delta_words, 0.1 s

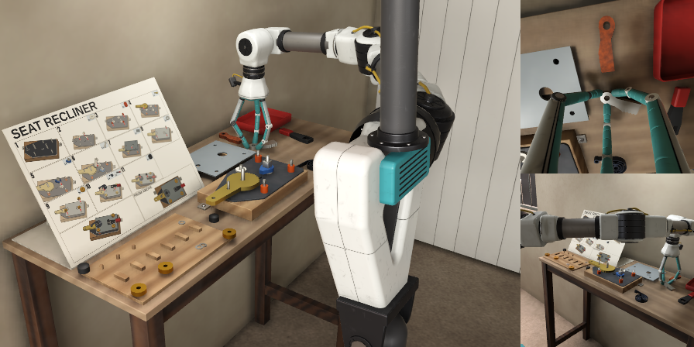R -12 696 1606, 0 100 0, 95 0 30, 21, tips 0 -17 200, 14 8 200, -16 9 199. Base. Camera 708, 0 44 90, 100 -1 0

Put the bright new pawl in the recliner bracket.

R right 0 close 18t500522492i476486489m527485488 B500500500
